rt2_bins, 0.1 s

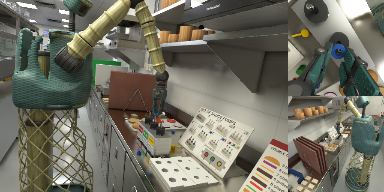R 628 -280 229, 0 1 -100, -72 70 0, 25. Base. Camera 241 -1396 544, 24 95 -19, 97 -23 11

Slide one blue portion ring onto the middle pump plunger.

0 128 129 126 128 128 128 229 128 128 128
